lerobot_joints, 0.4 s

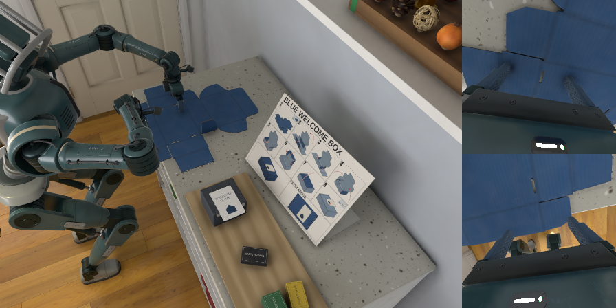R joints 101 37 -104 129 76 -79 94, 374 -103 51, 27 0 -96, 1 -100 0, 110. L joints 86 23 -92 75 -93 85 -127, 541 105 15, 1 0 -100, 0 -100 0, 110. Torso joints 250. Base. Camera 267 -1087 1093, 26 59 -77, 91 -41 0
{"right_j1.pos": 100.5, "right_j2.pos": 36.6, "right_j3.pos": -104.0, "right_j4.pos": 129.3, "right_j5.pos": 75.8, "right_j6.pos": -79.4, "right_j7.pos": 93.8, "right_grip.pos": 100, "left_j1.pos": 86.3, "left_j2.pos": 22.7, "left_j3.pos": -92.3, "left_j4.pos": 75.1, "left_j5.pos": -92.6, "left_j6.pos": 85.3, "left_j7.pos": -127.3, "left_grip.pos": 100, "t1.pos": 250.3, "forward.pos": 0.0, "left.pos": 0.0, "turn_left.pos": 0.0}

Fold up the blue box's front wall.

{"right_j1.pos": 94.1, "right_j2.pos": 33.8, "right_j3.pos": -111.6, "right_j4.pos": 135.9, "right_j5.pos": 58.6, "right_j6.pos": -79.0, "right_j7.pos": 107.2, "right_grip.pos": 100, "left_j1.pos": 85.3, "left_j2.pos": 22.5, "left_j3.pos": -92.9, "left_j4.pos": 74.6, "left_j5.pos": -93.0, "left_j6.pos": 84.6, "left_j7.pos": -127.6, "left_grip.pos": 100, "t1.pos": 250.0, "forward.pos": 0.0, "left.pos": -0.1, "turn_left.pos": 0.0}
